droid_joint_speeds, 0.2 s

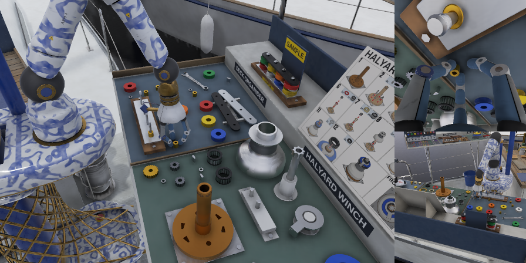R joints -8 27 -26 130 13 24 -52, 398 -123 879, 2 -12 -99, 91 41 -3, 23, tips 0 -17 148, 20 11 147, -16 9 148. Torso joints 550. Base. Camera 168 -842 1577, 30 69 -66, 92 -39 1

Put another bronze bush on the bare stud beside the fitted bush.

[-0.06, 0.02, 0.00, -0.04, 0.00, 0.02, 0.07, 0.85, 0.000, 0.000, 0.000, 0.000, 0.000, 0.000, 0.000, 0.000, 0.000, 0.000, 0.000, 0.000, 0.00]
